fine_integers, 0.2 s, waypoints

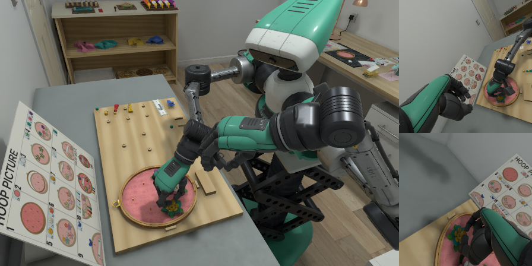R 517 244 873, 0 0 -100, 87 50 0, 2, tips 18 33 107, 18 57 108, 6 45 62, -10 42 56, -22 42 51. L 440 383 1157, 20 -16 -97, -77 59 -26, 12, tips 15 -33 125, 21 -60 125, 4 -60 126, -12 -61 122, -28 -63 109. Base. Camera 583 724 1504, -21 -76 -61, -97 22 6
51734,24376,87274,-15686,-27181,-5,247,1770,3327,10704,1838,5672,10837,627,4475,6232,-1045,4213,5600,-2197,4189,5055,43978,38250,115664,-13326,27022,-3598,1196,1472,-3326,12471,2104,-6013,12533,412,-6033,12565,-1247,-6114,12175,-2752,-6302,10931,0,0,0

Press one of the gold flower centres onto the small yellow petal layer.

51762,24368,87216,-15704,-27175,-23,0,1858,4050,10346,1971,4965,10390,627,4477,6223,-1068,4234,5589,-2090,4012,5195,43996,38241,115660,-13326,27023,-3596,1210,1460,-3291,12461,2103,-6011,12560,412,-6056,12501,-1249,-6075,12178,-2733,-6338,10930,22,55,0
